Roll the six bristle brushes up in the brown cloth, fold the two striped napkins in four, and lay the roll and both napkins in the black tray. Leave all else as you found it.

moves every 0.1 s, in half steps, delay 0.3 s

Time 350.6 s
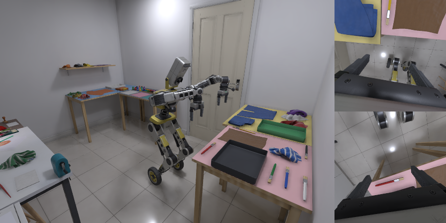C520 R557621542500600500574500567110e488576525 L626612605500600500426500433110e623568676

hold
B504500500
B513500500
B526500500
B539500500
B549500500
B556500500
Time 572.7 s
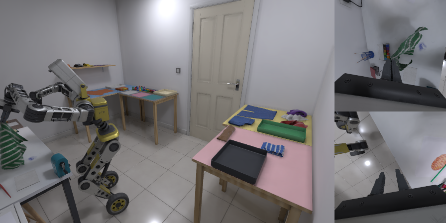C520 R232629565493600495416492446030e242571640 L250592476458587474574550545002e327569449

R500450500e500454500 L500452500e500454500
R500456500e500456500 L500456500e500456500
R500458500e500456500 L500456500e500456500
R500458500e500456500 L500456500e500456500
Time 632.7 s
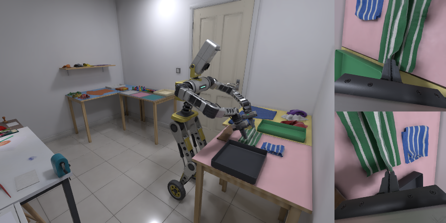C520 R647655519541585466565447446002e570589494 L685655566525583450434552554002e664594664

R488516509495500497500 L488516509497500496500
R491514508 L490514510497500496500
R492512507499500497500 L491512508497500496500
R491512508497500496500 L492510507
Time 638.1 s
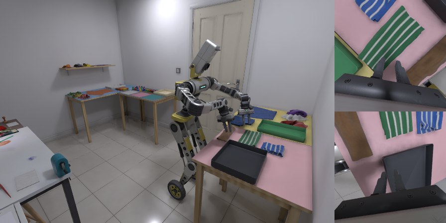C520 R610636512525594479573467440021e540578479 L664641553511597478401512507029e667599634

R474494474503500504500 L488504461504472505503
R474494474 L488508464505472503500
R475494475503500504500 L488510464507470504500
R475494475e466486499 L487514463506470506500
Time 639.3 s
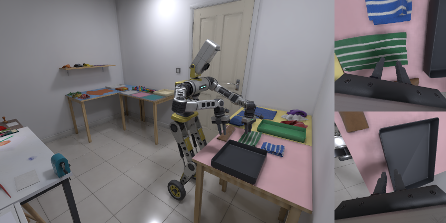C520 R593633495519597484575475438021e515572478 L655649528506600496418502443032e655603601

R478498478501500503500 L486530467505472503500
R486498488501500503500 L491518479503484502500
hold
hold
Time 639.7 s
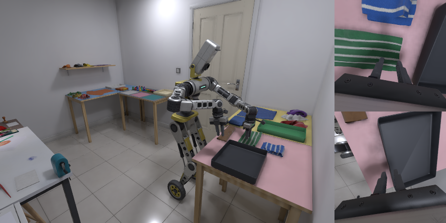C520 R588632490517598486575478438021e509571479 L652656520502600501433502426035e647603590

hold
L500514500
L500526500
L499528502
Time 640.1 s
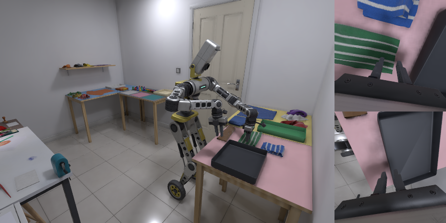C520 R587632489516598486575479438021e508571479 L651658518502600502436502423035e646603589

L499526502e497502501
L500526500e497502498
L501522498
L500514500
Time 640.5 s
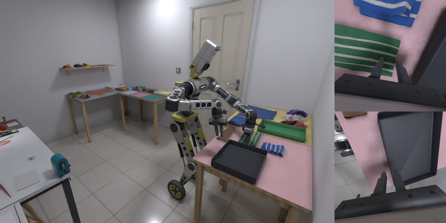C520 R587632489516598486575479438021e508571479 L651663518501600502436502423035e645604589

L500504500500500500497
hold
hold
hold
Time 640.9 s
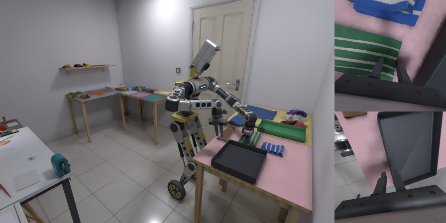C520 R587631489516598486575479438021e508571479 L651666518502600502436503423033e644604589

hold
L501504503500500500497
L503504504500500500490
L503504504
L503504504501500498497
L503504506
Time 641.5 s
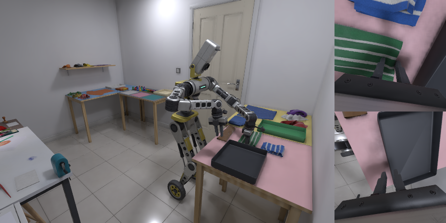C520 R587632489516598486575479438021e508571479 L651666519502600502436503423022e645605589

L503504506503500499493
L505504507
L504504505503500499497
L505504507
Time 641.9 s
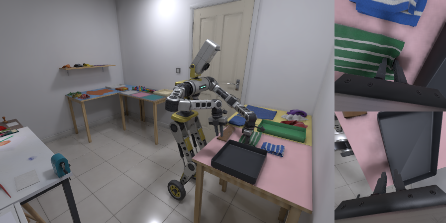C520 R587632489516598486575479438021e508571479 L652666519503600503436504423013e645605589

L503504506501500498497
L505504507
L504504505503500499495
L504504505
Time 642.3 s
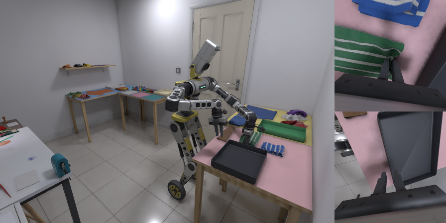C520 R587632489516598486575479438021e508571479 L653666520504600504436505423004e645605590

L504504505
hold
hold
L501504503
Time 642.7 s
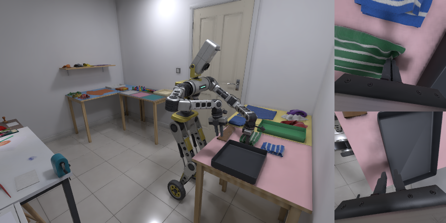C520 R587632489516598486575479438021e508571479 L653666521504600504436506423002e646605590

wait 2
L499496502
L498488499
L496480495
L494478494
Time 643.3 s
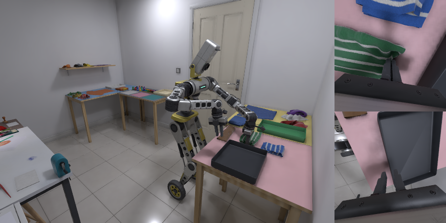C520 R587632489516598486575479438021e508571479 L653666521504600505436506423002e646605590

L496480495
L498482495
L497488496
hold
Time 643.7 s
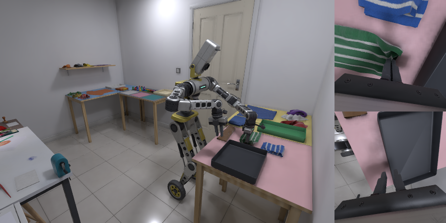C520 R587632489516598486575479438021e508571479 L653661520504600505436506423002e646603590

hold
hold
L488504484
L474508469
L472508468
